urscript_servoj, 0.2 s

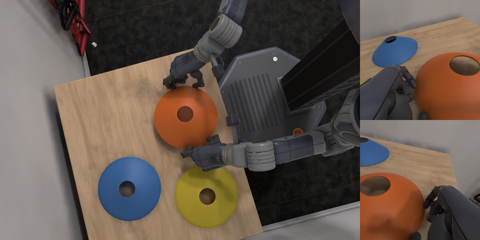R joints 53 28 -99 119 4 -76 76, 414 -19 792, 7 42 -91, 98 -18 -1, 30, tips 16 16 107, 16 78 108, 6 43 75, -10 40 66, -22 39 59. L joints -43 -8 46 124 20 -77 21, 413 153 792, 6 -42 -91, -99 -17 2, 30, tips 16 -16 107, 16 -78 107, 6 -44 75, -10 -40 66, -22 -39 59. Torso joints 493. Camera 486 227 1833, -3 -15 -99, -97 24 0
servoj([0.9327, 0.4947, -1.7298, 2.0726, 0.0647, -1.3318, 1.3202]) # right
rq_move(176) # right
set_thumb([0.016, 0.016, 0.107]) # right
set_index([0.016, 0.078, 0.108]) # right
set_middle([0.006, 0.043, 0.075]) # right
set_ring([-0.010, 0.040, 0.066]) # right
set_little([-0.022, 0.039, 0.059]) # right
servoj([-0.7559, -0.1422, 0.8050, 2.1573, 0.3482, -1.3418, 0.3646]) # left
rq_move(176) # left
set_thumb([0.016, -0.016, 0.107]) # left
set_index([0.016, -0.078, 0.107]) # left
set_middle([0.006, -0.044, 0.075]) # left
set_ring([-0.010, -0.040, 0.066]) # left
set_little([-0.022, -0.039, 0.059]) # left
set_torso([0.493])

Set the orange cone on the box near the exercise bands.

servoj([1.0620, 0.5336, -1.8196, 2.0875, 0.1057, -1.2783, 1.3054]) # right
set_thumb([0.018, 0.016, 0.107]) # right
set_middle([0.006, 0.044, 0.075]) # right
set_ring([-0.010, 0.041, 0.066]) # right
set_little([-0.021, 0.040, 0.059]) # right
servoj([-0.7914, -0.1620, 0.7351, 2.1481, 0.2837, -1.2898, 0.4518]) # left
rq_move(179) # left
set_thumb([0.016, -0.016, 0.106]) # left
set_index([0.016, -0.077, 0.107]) # left
set_middle([0.006, -0.044, 0.074]) # left
set_ring([-0.010, -0.040, 0.065]) # left
set_little([-0.021, -0.039, 0.059]) # left
